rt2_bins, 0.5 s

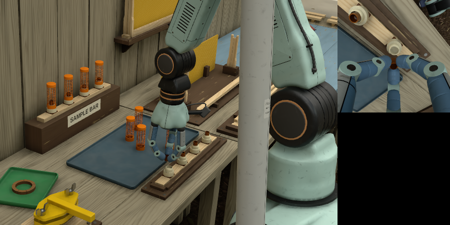R 310 47 83, 0 1 -100, -56 83 0, 8, tips 0 -12 146, 11 6 147, -10 6 146. Base. Camera -594 898 776, 66 -62 -42, -66 -75 7

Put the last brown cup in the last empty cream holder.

0 126 124 113 128 128 128 255 128 128 128 128 128 128 128 128 128 128 128 128
